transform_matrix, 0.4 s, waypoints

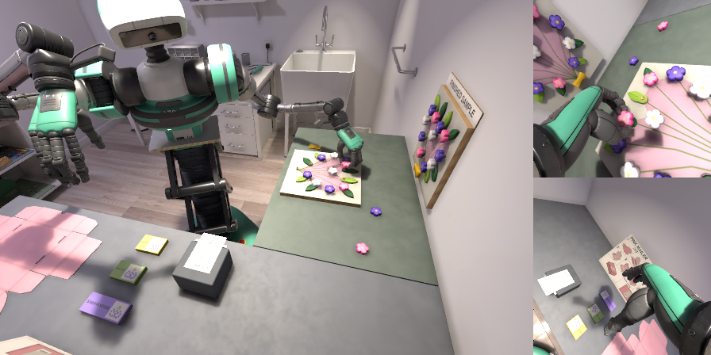R 487 -96 390, 0 0 -100, 100 0 0, 96, tips 15 -12 123, 21 106 124, 4 106 125, -13 107 122, -28 104 102. L 253 614 61, 0 -1 -100, -88 -47 0, 28, tips 15 -26 124, 24 -69 125, 5 -70 125, -10 -42 56, -22 -42 51. Base. Camera 961 198 667, -75 10 -65, 19 98 -7
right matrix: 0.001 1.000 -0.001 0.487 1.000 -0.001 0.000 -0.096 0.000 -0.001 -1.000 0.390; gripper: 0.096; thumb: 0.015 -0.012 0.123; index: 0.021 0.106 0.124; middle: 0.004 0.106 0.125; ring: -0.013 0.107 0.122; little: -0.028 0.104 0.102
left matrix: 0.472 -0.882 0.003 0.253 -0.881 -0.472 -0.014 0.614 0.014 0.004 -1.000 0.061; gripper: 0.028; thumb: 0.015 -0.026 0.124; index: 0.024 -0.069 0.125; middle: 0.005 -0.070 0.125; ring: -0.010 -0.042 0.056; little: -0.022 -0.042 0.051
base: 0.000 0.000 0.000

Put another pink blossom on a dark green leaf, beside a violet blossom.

right matrix: 0.001 1.000 -0.001 0.487 1.000 -0.001 0.000 -0.097 0.000 -0.001 -1.000 0.390
left matrix: 0.473 -0.881 0.001 0.253 -0.881 -0.473 -0.013 0.614 0.012 0.006 -1.000 0.058; gripper: 0.013; thumb: 0.016 -0.040 0.121; index: 0.023 -0.062 0.123; middle: 0.006 -0.063 0.123; little: -0.021 -0.042 0.051
